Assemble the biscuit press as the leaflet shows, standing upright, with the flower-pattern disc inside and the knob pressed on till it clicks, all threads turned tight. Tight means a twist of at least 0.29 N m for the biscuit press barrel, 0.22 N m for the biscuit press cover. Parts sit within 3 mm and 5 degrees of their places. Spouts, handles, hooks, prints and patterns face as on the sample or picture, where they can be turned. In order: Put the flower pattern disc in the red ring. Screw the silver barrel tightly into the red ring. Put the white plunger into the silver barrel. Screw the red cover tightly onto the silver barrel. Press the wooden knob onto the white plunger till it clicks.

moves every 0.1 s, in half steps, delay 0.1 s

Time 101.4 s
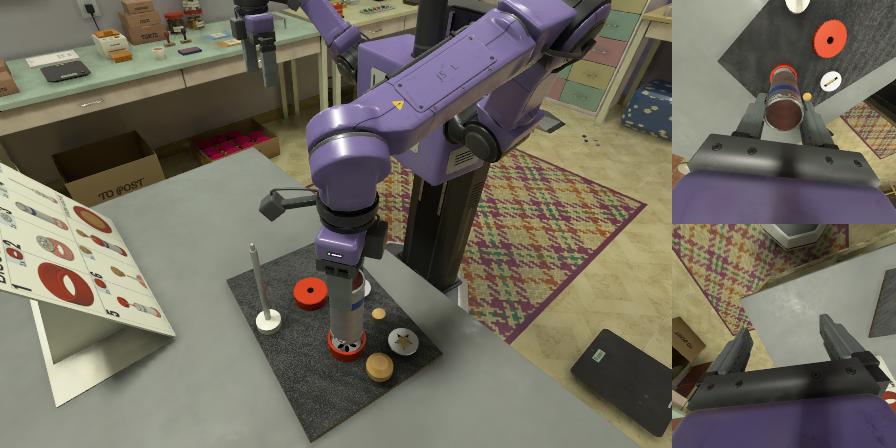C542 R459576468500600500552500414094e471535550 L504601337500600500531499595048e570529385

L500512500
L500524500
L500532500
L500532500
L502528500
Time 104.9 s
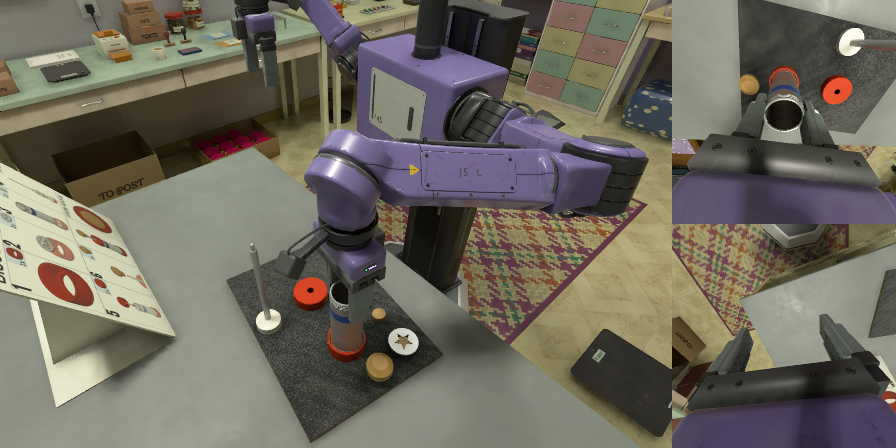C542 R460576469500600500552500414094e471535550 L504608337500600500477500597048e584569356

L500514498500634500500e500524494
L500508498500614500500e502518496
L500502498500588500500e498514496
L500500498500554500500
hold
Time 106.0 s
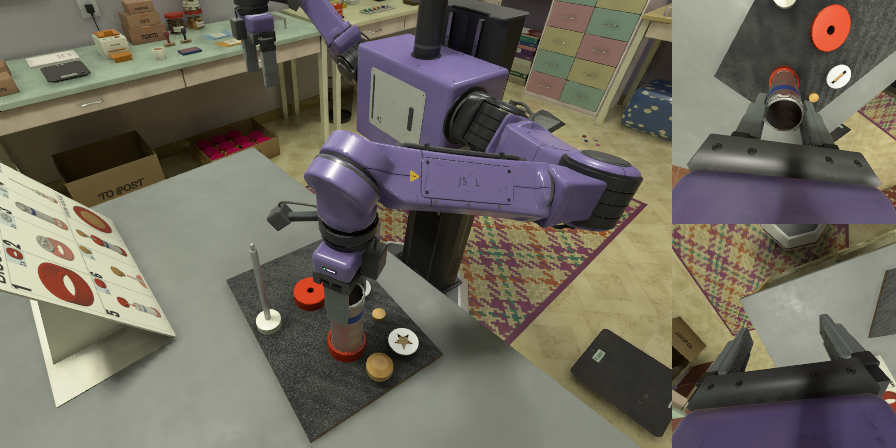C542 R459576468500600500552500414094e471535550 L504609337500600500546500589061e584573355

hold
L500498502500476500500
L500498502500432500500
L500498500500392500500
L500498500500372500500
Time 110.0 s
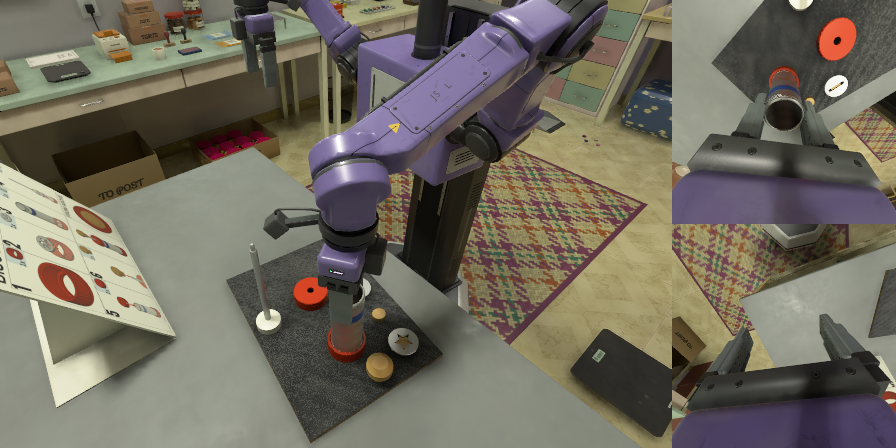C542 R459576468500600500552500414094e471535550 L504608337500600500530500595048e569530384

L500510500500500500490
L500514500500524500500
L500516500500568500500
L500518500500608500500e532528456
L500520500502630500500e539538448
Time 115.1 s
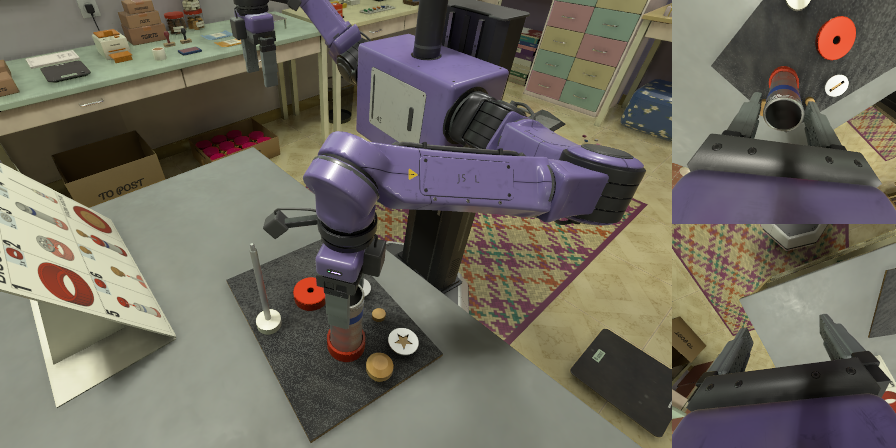C542 R460576468500600500552500414094e471535550 L504609337500600500515500599060e584570355

L500500500500366500500
L500500500500364500500e504482506
L500500502500364500500
L500500502500364500500
L500500500500366500500
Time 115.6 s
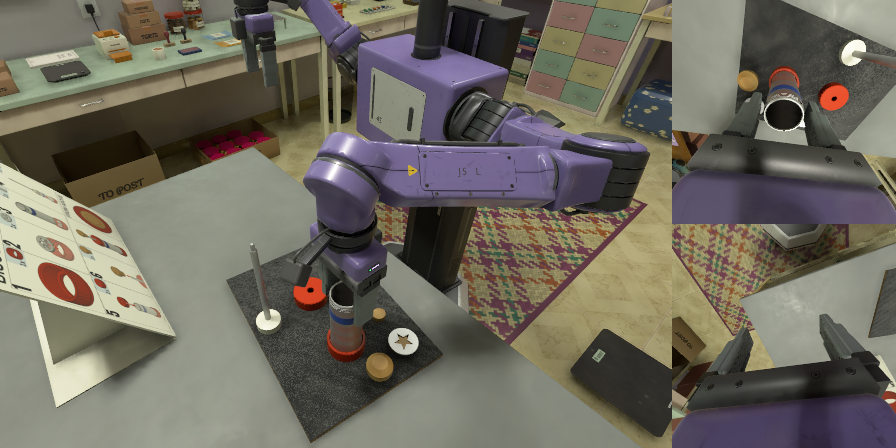C542 R459576468500600500552500414094e471535550 L504609337500600500417500555060e584565357

L500500500500370500500e504480508
L500500500500388500500
L502500500500414500500
L500500500500448500500
L500500500500476500460
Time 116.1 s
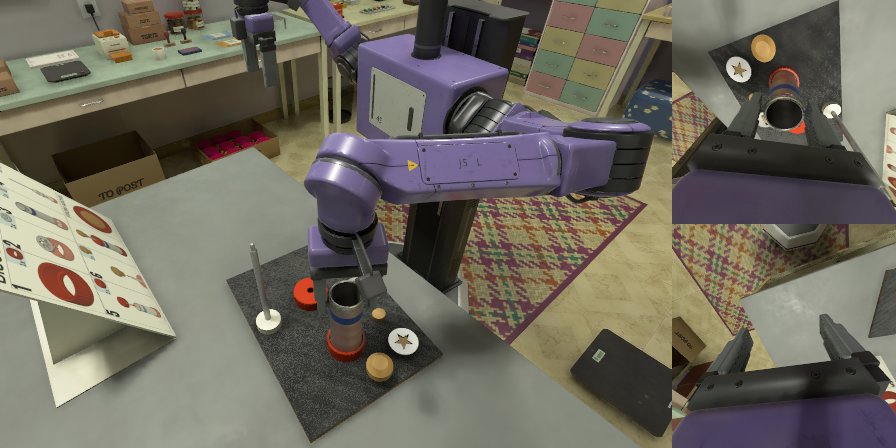C542 R459576468500600500552500414094e471535550 L504609337500600500401500483060e585561358

L500500500500494500460
L500500500500500500460
L500500500500500500490
L500502500500500500490
L500512500498500500490
L500522500
L500534500
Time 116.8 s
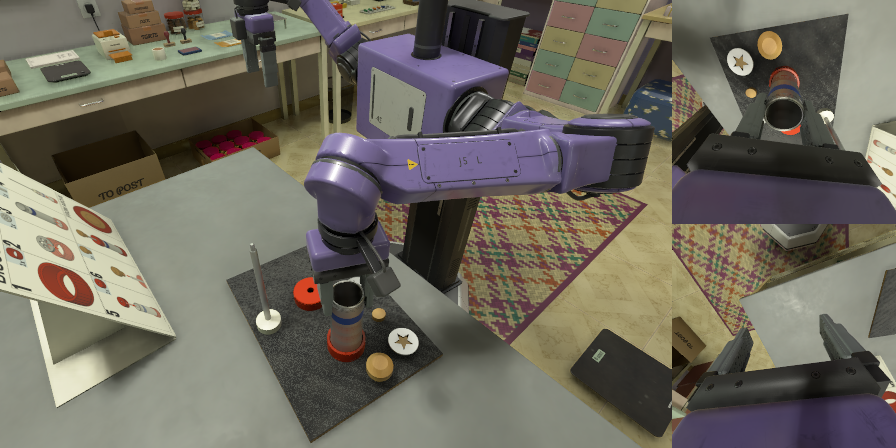C542 R460576469500600500552500414094e471535550 L504609337500600500403500477048e585561358

L500544498502508500500
L500546498502548498500
L500546498502594498500e505538488
L502546498502626498500e507544486
L504546496502638496500e503544486
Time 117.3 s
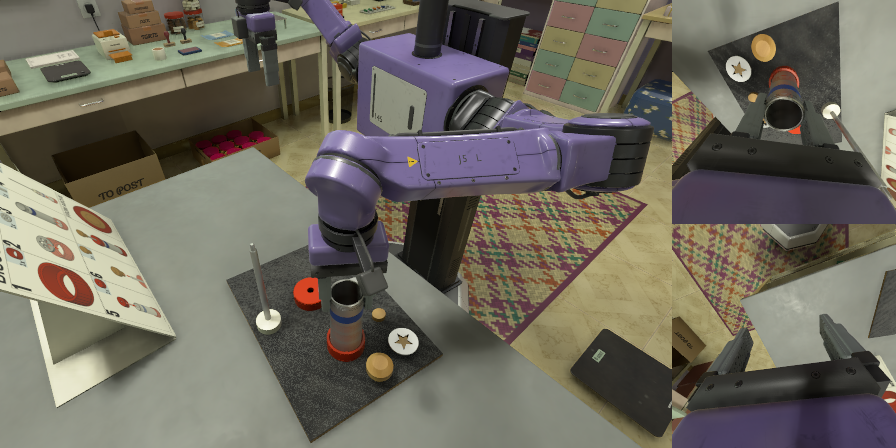C542 R460576469500600500552500414094e471535550 L503609338499600499401499511048e584564357

L505544490500640498500
L503544488502642498500
L503544488502642496500
L501544488502640496500
L502544490500622496500
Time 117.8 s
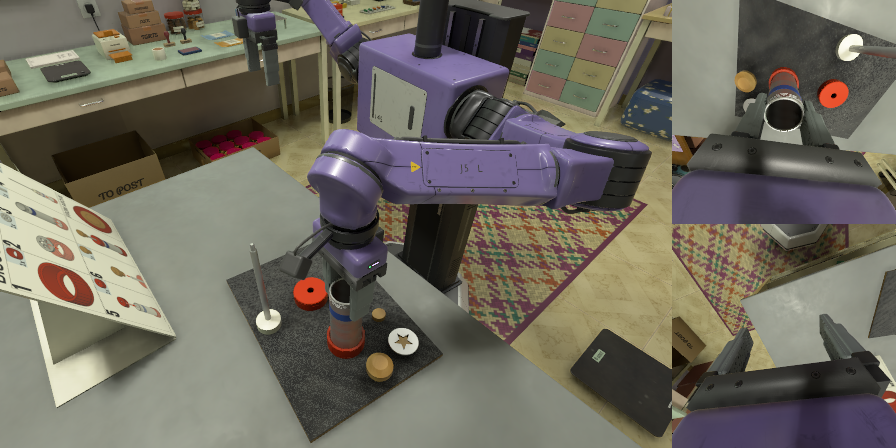C542 R460576470500600500552500414094e471535550 L503609338498600499469500595048e585569356

L504544490500596496500
L504544490500562496500
L503544488500534496500
L503544488500518494500
L503544488500512494500
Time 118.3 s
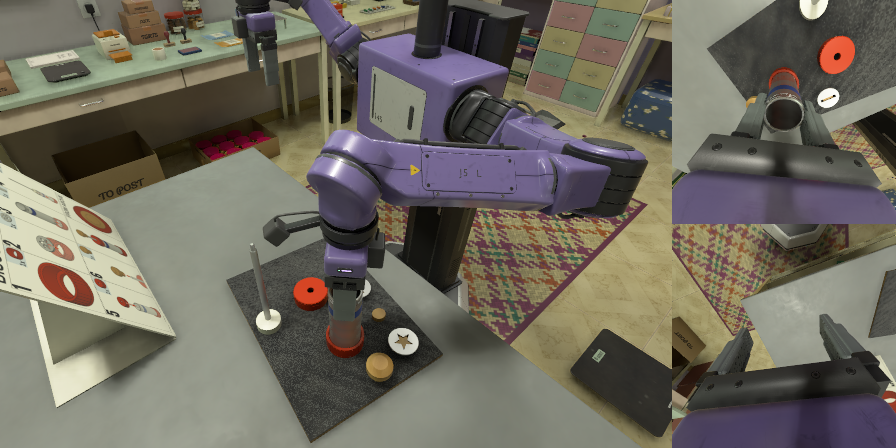C542 R460576470500600499552500414094e471535550 L503609339498600500511500599048e585570355

L503544488500514496500
hold
hold
L503544488500508494500
hold
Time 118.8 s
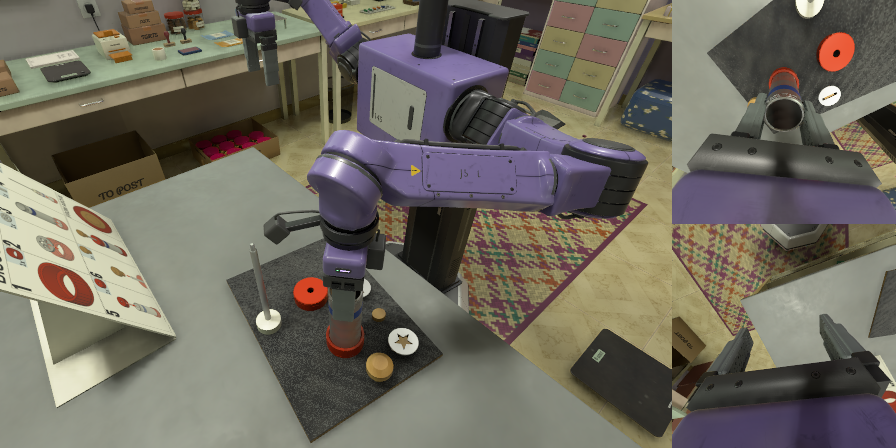C542 R460576470500600499552500414094e471535550 L503609339498600500515500599048e585570355

hold
hold
L502522494
L502504498
L502500500500506496500
L502500500500504496517
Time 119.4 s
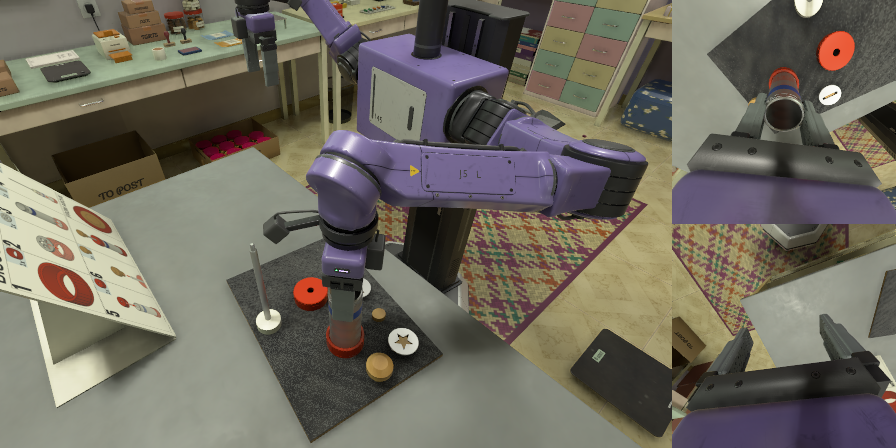C542 R459576468500600500552500414094e471535550 L503609338499600501518500598048e585570356

hold
hold
hold
L500498500500498500500
L500482500500492500500e498500500
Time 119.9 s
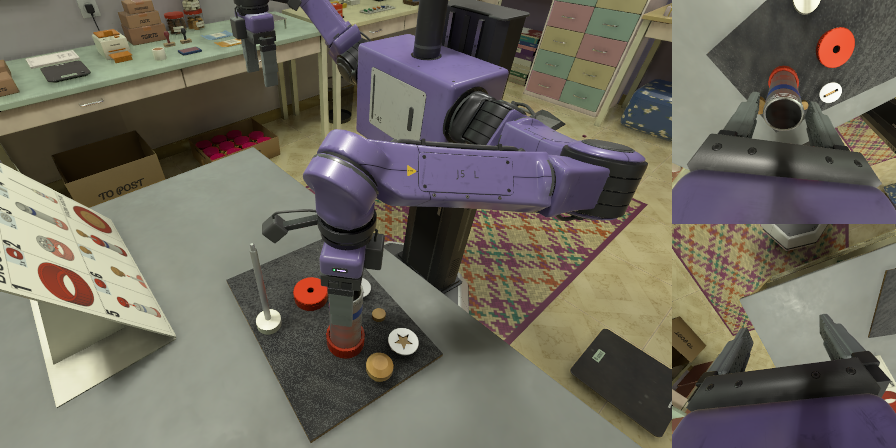C542 R459576468500600500552500414094e471535550 L504609339500600500519500598065e584569356

L500462500498482500500
L494442502498462500500
L484428505500440500467
L461422512500418500500
L435424517500404500500
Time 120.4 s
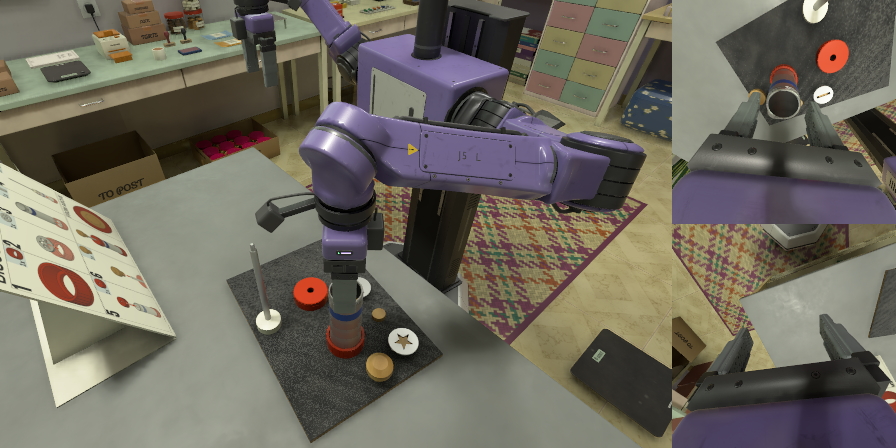C542 R460576468500600500552500414094e471535550 L501597339500600500485500599032e580562358

L409432525500394500500
L395442527498390500500
L389454530498390500500e385450560
L395468529498398500500
L415488524500418502500
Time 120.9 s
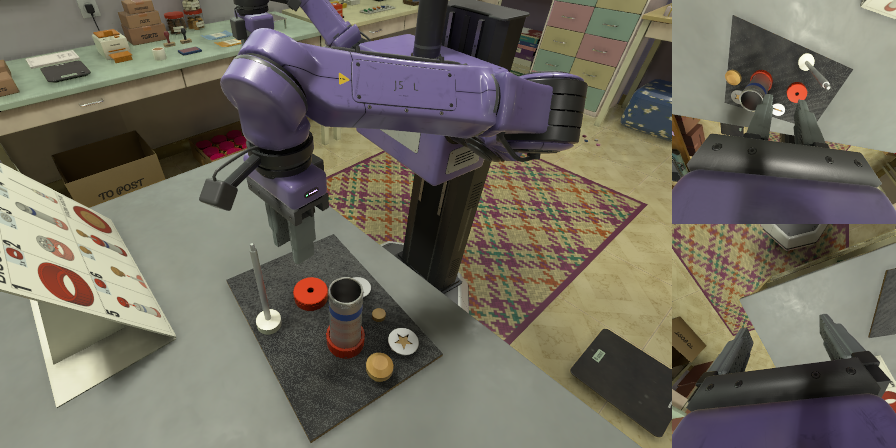C542 R459576468500600500552500414094e471535550 L481585344501600500422501563032e557549369

L441502517500440502500
L468508508500466502500
hold
L496502500
hold
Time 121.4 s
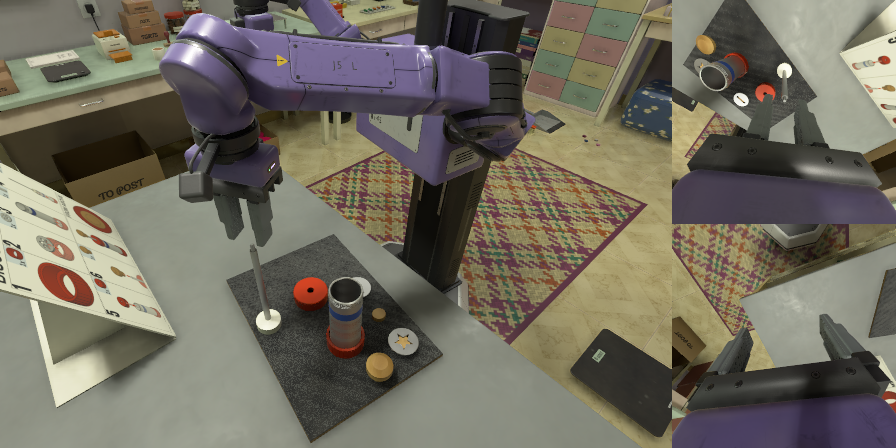C542 R459576468500600500552500414094e471535550 L471584347500600500405500532032e549548374

hold
L500516502
L500534502
L500552500
L500560500
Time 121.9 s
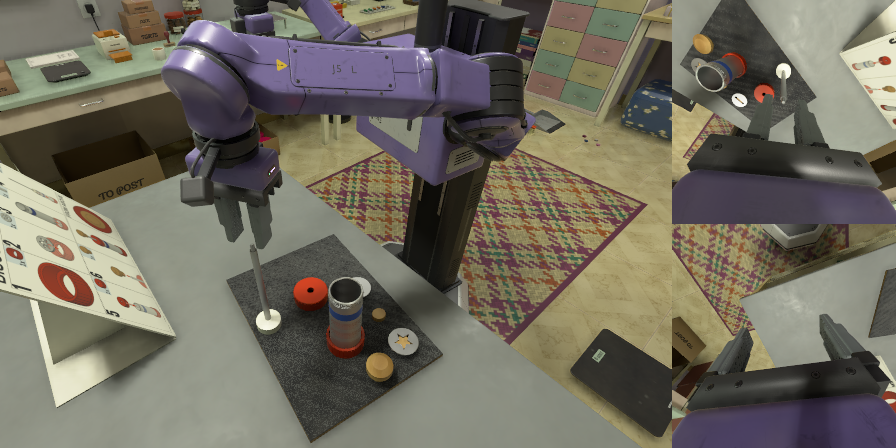C542 R459576468500600500552500414094e471535550 L471589347500600500405500532032e550549373

L500554500
L500540500
L502522500
L502510500500500500468
hold
